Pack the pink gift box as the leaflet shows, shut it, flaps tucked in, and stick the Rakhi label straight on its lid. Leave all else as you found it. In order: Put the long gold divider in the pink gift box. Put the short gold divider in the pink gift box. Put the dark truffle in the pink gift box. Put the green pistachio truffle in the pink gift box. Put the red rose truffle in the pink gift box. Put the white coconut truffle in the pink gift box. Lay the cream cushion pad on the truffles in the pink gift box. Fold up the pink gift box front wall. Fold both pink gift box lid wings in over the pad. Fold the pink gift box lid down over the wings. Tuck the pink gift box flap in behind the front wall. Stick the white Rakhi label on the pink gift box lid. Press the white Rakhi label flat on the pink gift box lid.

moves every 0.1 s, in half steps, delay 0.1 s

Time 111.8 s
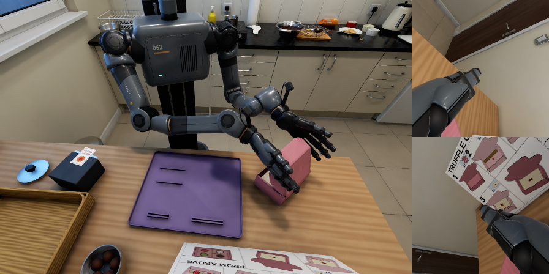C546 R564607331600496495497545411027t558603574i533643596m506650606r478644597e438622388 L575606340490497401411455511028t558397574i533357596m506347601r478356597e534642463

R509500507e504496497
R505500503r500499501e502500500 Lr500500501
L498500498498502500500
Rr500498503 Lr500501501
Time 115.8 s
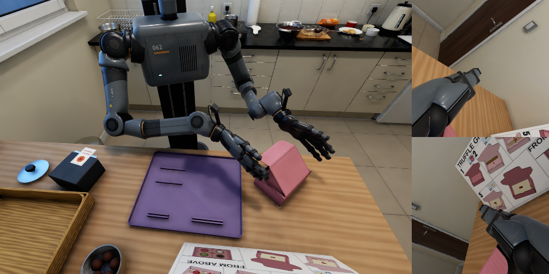C546 R542613347598509515512530405027t558603574i533643596m506649606r478644597e411627386 L578616343476514404406471519028t558397574i533357596m506347601r478356597e550635479

R486482548482472547500e476390412 L510498454541530476500
R490486544482472547500e494388424 L503498461537534477500
R493490539482470545500e508390438 L498502468533536479500
R495492537482470545500e515392449 L494502475532540481500
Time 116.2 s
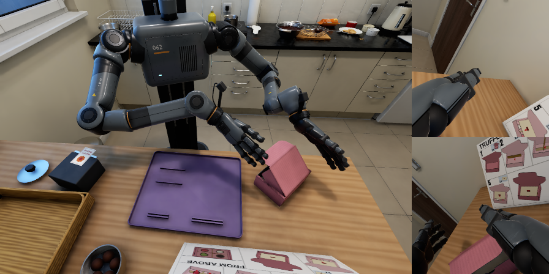C546 R540611357587539529520525405027t558603574i533643596m506650606r478644597e405605368 L579617335463542417407479531028t558397574i533357596m506347601r478356597e575616470

R494496533482470545500 L493504481530542482500
R494500531484468545500 L494504487526542484500
R494502531484468545500 L493504493522544487500
R494504529484468545500 L492504499520544487500
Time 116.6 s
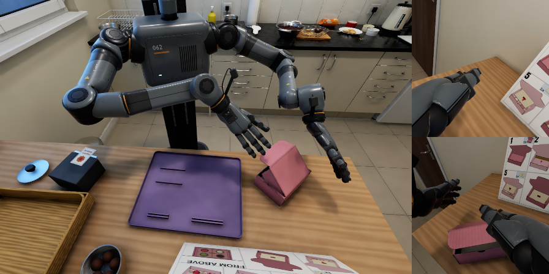C546 R537611365557572540536522409027t558603574i533643596m506650606r478644597e410583360 L578618331447566447420481557028t558397574i533357596m506347601r478356597e586598462

R496508527486468544500 L493504505517544490500
R495510525486468542500 L495506507515542492500
R495512525486468542500 L495506509513540494500
R495514525486468542500 L494506513510542497500
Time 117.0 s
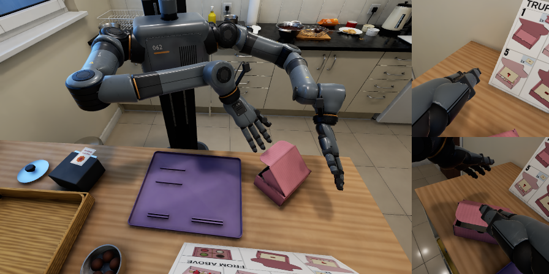C546 R535614371521589541550526417027t558603574i533643596m506650606r478644597e421569358 L576620333439575474440478577028t558397574i533357596m506347601r478356597e588589456

R497516523486470542500e569458515 L495508519508544497500
R501514520485472540500e567462519 L495510521506544499500
R506510515488478530500e559474520 L495512525504546501500
R509506507493484521500 L496516529503548504500
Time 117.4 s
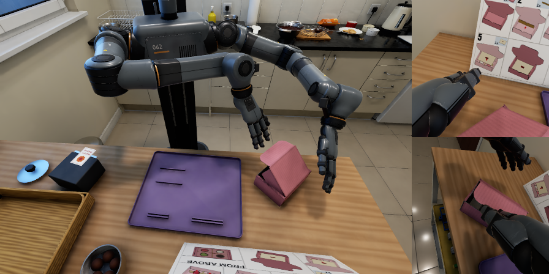C546 R534617376484593532558535427027t558603574i533643596m506650606r478644597e435561361 L575622338436576500469473591028t558397574i533357596m506347601r478356597e588588451

R506502501495492511500 L494520531501548508500
L492524533499546508500
L492522529497538508500
L493516521499526506500
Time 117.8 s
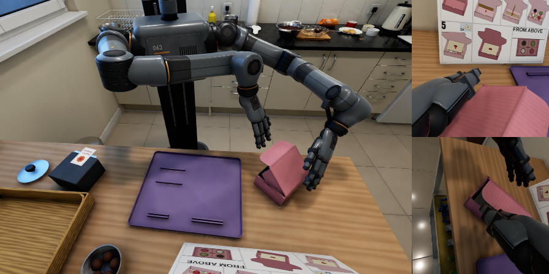C546 R535618376476593529559538429027t558603574i533643596m506650606r478644597e441559363 L574627346436573523504473596028t558397574i533357596m506347601r478356597e586592446

L497510510501514504500
hold
hold
hold
